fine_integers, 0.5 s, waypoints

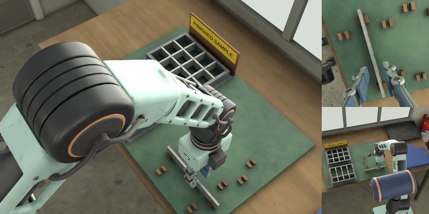R 519 -19 72, 0 0 -100, 100 -2 0, 30. Base. Camera 214 -263 905, 35 45 -82, 79 -62 0
51921,-1886,7204,22463,21952,-10,2999,0,0,0

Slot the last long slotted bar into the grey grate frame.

51823,-1917,4039,22490,21910,-20,3000,1,-1,0
